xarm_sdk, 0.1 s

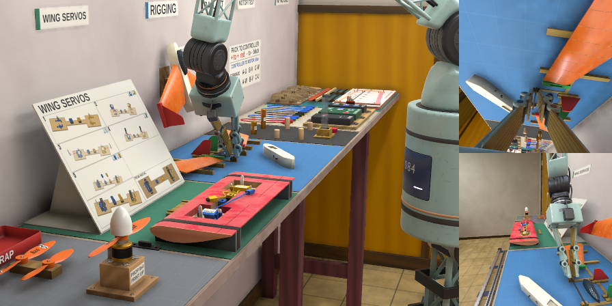R 532 -315 43, -36 -44 -82, 78 -63 0, 14. Base. Camera 1166 1566 504, -31 -92 -23, -95 31 0
arm.set_servo_cartesian([532.3, -315.0, 42.9, -179.9, 35.0, 51.0])
arm.set_gripper_position(68)
base.move(0.0, 0.0, 0.0)

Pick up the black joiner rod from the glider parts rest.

arm.set_servo_cartesian([532.3, -315.0, 38.9, -179.9, 35.0, 51.0])
